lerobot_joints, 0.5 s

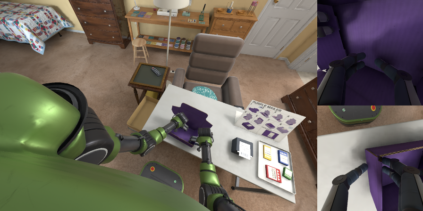R joints -14 2 78 -20 -87 -68, 447 -123 756, 3 32 -95, 8 94 32, 30, tips 0 -13 146, 12 34 147, -12 34 147. L joints -24 15 58 -17 -67 -64, 530 -2 747, 13 -47 -87, 16 88 -45, 21, tips 0 19 145, 12 -19 146, -12 -19 147. Torso joints 721. Base. Camera 91 30 1713, 49 24 -84, 44 -90 0
{"right_j1.pos": -14.4, "right_j2.pos": 1.7, "right_j3.pos": 77.7, "right_j4.pos": -20.3, "right_j5.pos": -87.1, "right_j6.pos": -68.0, "right_grip.pos": 24, "right_thumb_x.pos": 0.0, "right_thumb_y.pos": -13.4, "right_thumb_z.pos": 145.6, "right_index_x.pos": 11.5, "right_index_y.pos": 34.0, "right_index_z.pos": 146.7, "right_middle_x.pos": -11.5, "right_middle_y.pos": 34.2, "right_middle_z.pos": 147.3, "left_j1.pos": -23.5, "left_j2.pos": 14.9, "left_j3.pos": 57.9, "left_j4.pos": -16.6, "left_j5.pos": -67.4, "left_j6.pos": -64.3, "left_grip.pos": 16, "left_thumb_x.pos": 0.0, "left_thumb_y.pos": 18.8, "left_thumb_z.pos": 144.6, "left_index_x.pos": 11.5, "left_index_y.pos": -18.6, "left_index_z.pos": 146.5, "left_middle_x.pos": -11.5, "left_middle_y.pos": -19.3, "left_middle_z.pos": 146.7, "t1.pos": 720.5, "forward.pos": 0.0, "left.pos": 0.0, "turn_left.pos": 0.0}

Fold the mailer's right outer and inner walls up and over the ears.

{"right_j1.pos": -20.8, "right_j2.pos": 0.0, "right_j3.pos": 78.4, "right_j4.pos": -31.0, "right_j5.pos": -85.9, "right_j6.pos": -57.3, "right_grip.pos": 16, "right_thumb_x.pos": 0.0, "right_thumb_y.pos": -3.3, "right_thumb_z.pos": 142.8, "right_index_x.pos": 11.5, "right_index_y.pos": 28.6, "right_index_z.pos": 146.3, "right_middle_x.pos": -11.5, "right_middle_y.pos": 27.8, "right_middle_z.pos": 145.7, "left_j1.pos": -23.3, "left_j2.pos": 15.5, "left_j3.pos": 54.7, "left_j4.pos": -16.4, "left_j5.pos": -65.4, "left_j6.pos": -64.1, "left_grip.pos": 40, "left_thumb_x.pos": 0.0, "left_thumb_y.pos": 47.8, "left_thumb_z.pos": 148.6, "left_index_x.pos": 11.5, "left_index_y.pos": -19.0, "left_index_z.pos": 145.7, "left_middle_x.pos": -11.5, "left_middle_y.pos": -19.1, "left_middle_z.pos": 146.8, "t1.pos": 719.3, "forward.pos": 0.0, "left.pos": 0.0, "turn_left.pos": 0.0}
